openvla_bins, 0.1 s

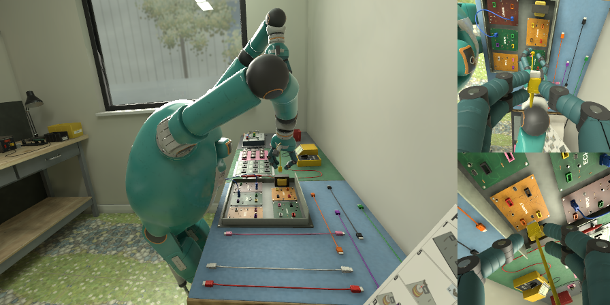R 205 49 975, 7 76 65, -88 -26 39, 22, tips 0 -20 145, 12 19 146, -12 20 146. L 188 -260 956, 6 99 16, 99 -4 -11, 9, tips 0 14 146, 12 -12 147, -12 -13 146. Base. Camera 501, -8 -96 -28

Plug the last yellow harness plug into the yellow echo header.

128 128 128 128 128 128 44 128 126 129 128 130 129 128 128 128 128 128 128 128 128 128 0 128 128 128 128 128 128 128 128 128 128 128 128
